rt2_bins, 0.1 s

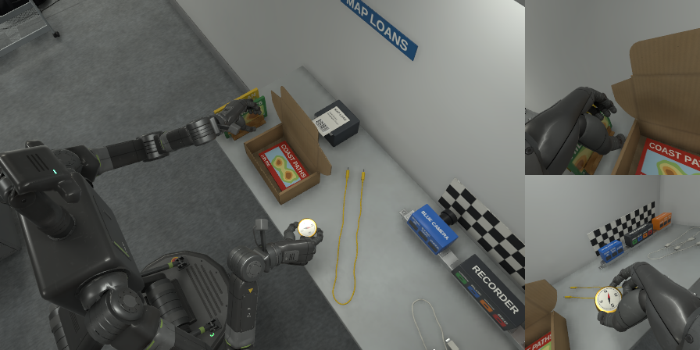R 531 -252 180, 61 50 -62, 64 -77 0, 30, tips 18 15 125, 18 75 126, 6 45 63, -10 42 56, -22 42 51. L 602 154 174, 51 -12 -85, -69 -64 -33, 41, tips 15 -19 124, 21 -75 125, 4 -76 125, -13 -76 121, -28 -77 109. Base. Camera 321 -563 1185, 17 46 -87, 85 -52 -10

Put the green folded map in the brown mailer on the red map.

0 128 128 128 128 128 128 215 128 128 128 128 128 128 128 128 128 128 128 128 128 128 128 127 136 127 123 124 140 152 128 126 128 128 128 128 128 128 128 128 129 128 128 129 128 128 128 128
